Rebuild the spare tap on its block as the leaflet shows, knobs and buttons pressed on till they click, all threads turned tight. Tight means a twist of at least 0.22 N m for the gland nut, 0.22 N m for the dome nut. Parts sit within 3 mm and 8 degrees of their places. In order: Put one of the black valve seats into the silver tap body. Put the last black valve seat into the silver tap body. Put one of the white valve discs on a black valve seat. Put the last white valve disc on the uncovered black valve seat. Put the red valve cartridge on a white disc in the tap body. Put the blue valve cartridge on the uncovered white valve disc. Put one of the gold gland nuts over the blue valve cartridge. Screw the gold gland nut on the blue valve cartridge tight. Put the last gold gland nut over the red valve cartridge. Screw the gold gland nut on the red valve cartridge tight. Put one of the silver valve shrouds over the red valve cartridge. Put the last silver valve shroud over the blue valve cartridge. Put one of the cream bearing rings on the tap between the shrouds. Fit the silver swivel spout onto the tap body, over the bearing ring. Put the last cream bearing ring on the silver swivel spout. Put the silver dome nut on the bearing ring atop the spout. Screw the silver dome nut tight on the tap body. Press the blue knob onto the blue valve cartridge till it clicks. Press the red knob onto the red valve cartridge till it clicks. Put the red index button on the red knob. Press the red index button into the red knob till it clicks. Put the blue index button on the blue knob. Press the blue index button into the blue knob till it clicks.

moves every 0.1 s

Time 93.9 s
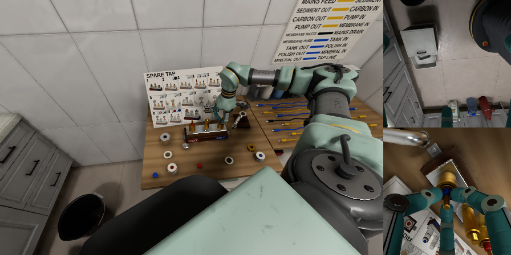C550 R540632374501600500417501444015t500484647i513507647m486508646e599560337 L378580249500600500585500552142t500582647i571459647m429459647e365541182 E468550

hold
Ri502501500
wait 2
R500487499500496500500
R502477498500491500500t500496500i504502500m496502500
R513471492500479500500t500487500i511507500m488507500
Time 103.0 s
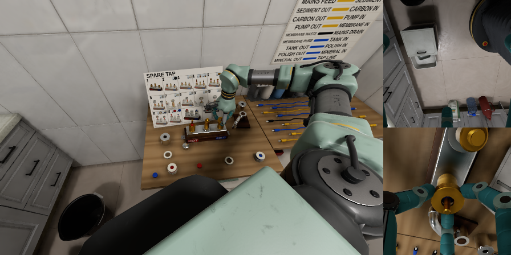C550 R540635374500600500510500599036t500475646i523514647m478513646e598558337 L378580249500600500585500552142t500582647i571459647m429459647e365541182 E468550

R500506499
R500506499
hold
hold
hold
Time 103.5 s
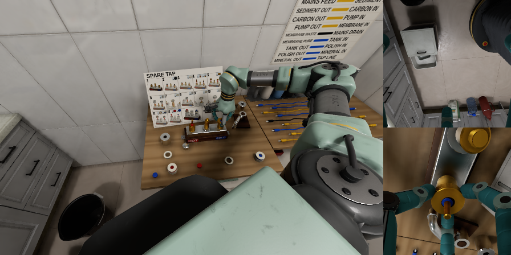C550 R540636374500600500510500599036t500475646i523514647m478514646e598559338 L378580249500600500585500552142t500582647i571459647m429459647e365541183 E468550

R501494499
R501485498
R501476498
R500470499
R500468499
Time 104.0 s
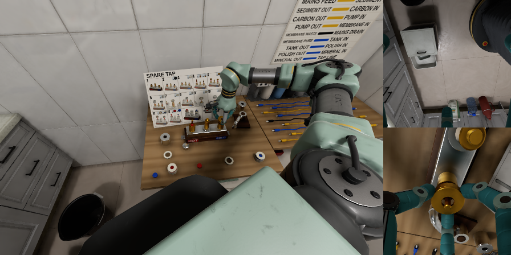C550 R540631374500600500510500600036t500475646i523514647m478514646e599557337 L378580249500600500585500552142t500582647i571459647m429459647e365541182 E468550

R500470499
R500478499
hold
hold
hold
